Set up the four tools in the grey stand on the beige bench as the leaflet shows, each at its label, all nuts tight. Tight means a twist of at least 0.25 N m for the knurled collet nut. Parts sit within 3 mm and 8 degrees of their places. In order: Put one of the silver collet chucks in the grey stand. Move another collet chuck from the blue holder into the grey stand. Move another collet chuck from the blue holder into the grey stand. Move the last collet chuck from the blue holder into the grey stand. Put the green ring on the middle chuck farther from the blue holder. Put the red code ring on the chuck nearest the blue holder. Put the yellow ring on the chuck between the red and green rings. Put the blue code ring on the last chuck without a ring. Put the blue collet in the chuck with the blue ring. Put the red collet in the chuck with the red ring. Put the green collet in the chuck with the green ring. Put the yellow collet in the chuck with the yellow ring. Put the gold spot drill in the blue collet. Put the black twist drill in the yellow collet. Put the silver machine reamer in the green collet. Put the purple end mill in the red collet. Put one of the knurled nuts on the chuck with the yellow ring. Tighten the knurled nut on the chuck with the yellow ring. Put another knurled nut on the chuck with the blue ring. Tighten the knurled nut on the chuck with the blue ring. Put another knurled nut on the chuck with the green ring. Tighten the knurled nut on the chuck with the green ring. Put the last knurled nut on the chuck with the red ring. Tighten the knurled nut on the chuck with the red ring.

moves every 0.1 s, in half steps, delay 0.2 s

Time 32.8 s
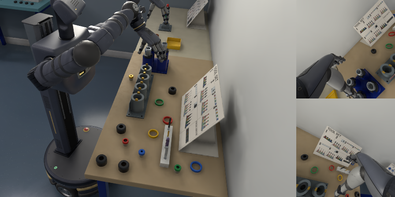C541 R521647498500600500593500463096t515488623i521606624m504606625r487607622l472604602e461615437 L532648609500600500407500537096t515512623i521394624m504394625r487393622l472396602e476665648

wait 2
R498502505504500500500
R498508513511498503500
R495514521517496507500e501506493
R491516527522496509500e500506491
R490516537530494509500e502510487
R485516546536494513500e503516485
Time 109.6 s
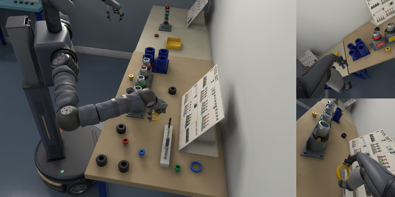C541 R528706462501600500556500583045t515514624i524575625m506575625r490541557l478541552e446666407 L464663638500600500400500495046t515484624i524423625m506422625r490460566l479461559e374645672

R486452586501506502500r500501499
R485464593500506500500
R486472595500504500500
R485478598500504500500e551468528
R485480600e551460530
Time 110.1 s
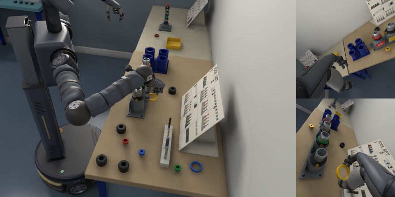C541 R524694486500600500560500580045t515514624i524575625m506575625r490543556l478542551e456661411 L464663638500600500400500495046t515484624i524423625m506422625r490460566l479461559e374645672

R484478599500504500500
R484478599
R484480599502504499500
R485480598502504499500
R485480598500504500500e556452564
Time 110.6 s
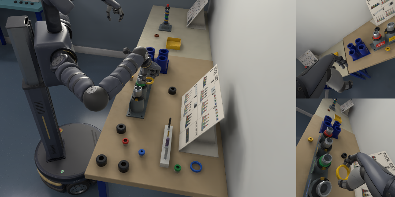C541 R520688516500600499563500578045t515514624i524575625m506575625r490543556l478542551e471650422 L464663638500600500400500495046t515484624i524423625m506422625r490460566l479461559e374645672

R484478599500504500500t503525495i498488498e553450572
R484478599502504499500e549456576
R486492595502504499500e543464574
R486512586502504499500e539474575
R488534565500504500500e530488559
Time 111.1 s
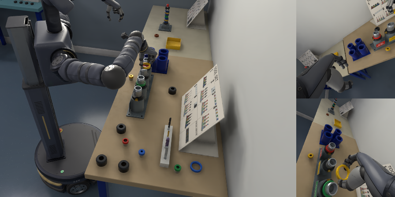C541 R516683540500600500565500576046t516515625i524575626m506575625r490543556l478542551e486637442 L464663638500600500400500495046t515484624i524423625m506422625r490460566l479461559e374645672

R495552534
R499546512
R498522501
hold
hold
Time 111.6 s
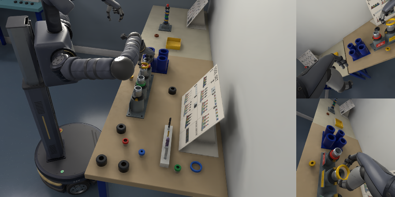C541 R515693549500600499567500575046t516515625i524575626m506575625r490543556l478542551e491638451 L464663638500600500400500495046t515484624i524423625m506422625r490460566l479461559e374645672

R500500500500502500500
hold
hold
R502504499502500499500
R502512499
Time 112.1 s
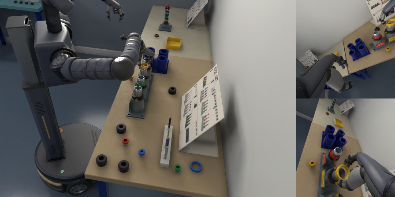C541 R515693549500600500567500574046t516515625i524575626m506575625r490543556l478542551e491638451 L464663638500600500400500495046t515484624i524423625m506422625r490460566l479461559e374645672

R502526499503500501500t500525495m500487497
R500538500
R500546500500500500500
R500548500
R500536500e505510504
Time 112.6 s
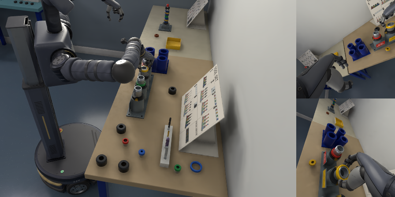C541 R515701549500600501567499574046t515515624i524575626m506575626r490543556l478542551e492642450 L464663638500600500400500495046t515484624i524423625m506422625r490460566l479461559e374645672

R499522498
R500508500
hold
R500500500
hold
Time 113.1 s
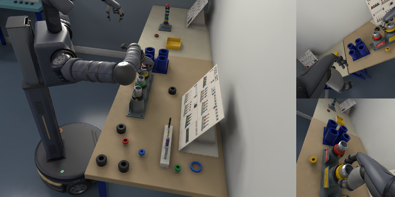C541 R515707549500600501567499574046t515514624i524575625m506576626r490543556l478542551e493644451 L464663638500600500400500495046t515484624i524423625m506422625r490460566l479461559e374645672

Rt501519497i499490498m500490497
Rt500506499i500497499m500497499
R500498500t500499500i500501500m500501500
Rt500498500i500502500m500502500
R500492500t500497500i500503500m500503500
R500468500t500497500i500504500m500504500
R501442497t500494500i500509500m500509500r500500503l500498504
R502432486498502501500t500497500m500507500r500499504l500499503
R505434470498506501500i499505500r500498507l501498506
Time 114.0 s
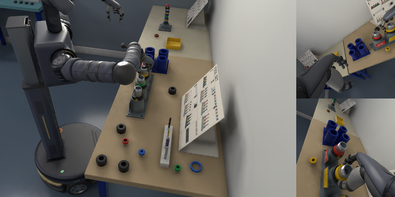C541 R515702549500600501567499574055t515510624i524580625m507580626r490543556l478542551e492641450 L464663638500600500400500495046t515484624i524423625m506422625r490460566l479461559e374645672

R513460442498512501500r500499504l501499503e469486453
R518488414500518500500r500501503l500500502
R522502399500520500500r500500502l500500502
R523506396500518500500l501499502
R521506397498518501500r500500502l501499503
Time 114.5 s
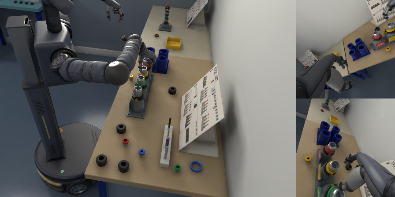C541 R518691534500600500575500566063t515507624i523586625m507586626r490542563l478540556e483641436 L464663638500600500400500495046t515484624i524423625m506422625r490460566l479461559e374645672

R521506397498520501500r500500502
R522504399500520500500r500499501e441530443
R522504399499518498500r500499501
R522504399497518499500
R523506396498518501500
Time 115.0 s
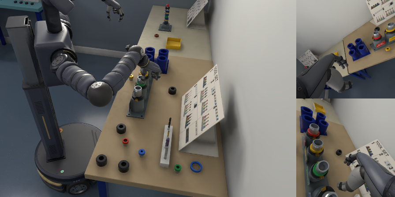C541 R524692506500600501586500552063t515507624i523586625m507586626r490541566l479539560e467651418 L464663638500600500400500495046t515484624i524423625m506422625r490460566l479461559e374645672

R523506398500518500500
R522506399500520500500
R522504399498520501500
R523504396498520501500
R523504398498520501500
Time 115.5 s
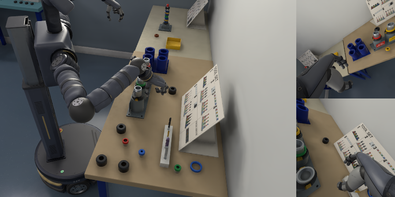C541 R530694477500600501593500536063t515507624i523586625m507586626r490540566l479539560e452662409 L464663638500600500400500495046t515484624i524423625m506422625r490460566l479461559e374645672

R527506400499520498500
R535506403499522498500
R542506404498524501500
R549504407498522501500
R556504412499518498500
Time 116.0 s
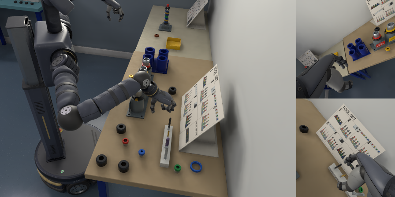C541 R538695449500600500599500516063t515507624i523586625m507586626r490540566l479539560e446666407 L464663637500600500400500495046t515484624i524423625m506422625r490460566l479461559e374645672

R563504418499516498500
R568504422500516500500
R575506427499518498500
R579510432497522499500e556466530
R578522437497524499500e560464534 Le504506503
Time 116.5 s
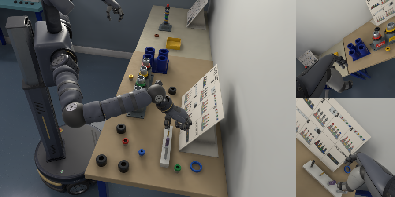C541 R554697426499600501600501499063t515507624i523586625m507586626r490540566l479539560e455662410 L464663637500600500400500495046t515484624i524423625m506422625r490460566l479461559e374645672

R573536442499526498500
R562554450499518498500
R548568462499508498500
R532580474
R519586485499502498500
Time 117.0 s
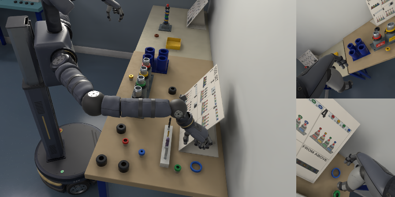C541 R573707410499600501598501481063t515507624i523586625m507586626r490540566l479539560e471657420 L464663638500600500400500495046t515484624i524423625m506422625r490460566l479461559e374646673

R511578494
R504564498499502498500
R501538502
hold
R501500502
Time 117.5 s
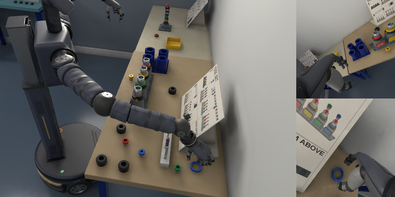C541 R577727407499600500598501479063t515507624i523586625m507586626r490540566l479539560e476663424 L464663638500600500400500495046t515484624i524423625m506422625r490460566l479461559e374646673

hold
R500502500
R500514500
R500528500
R501536497e511506508
R501532497e507506510
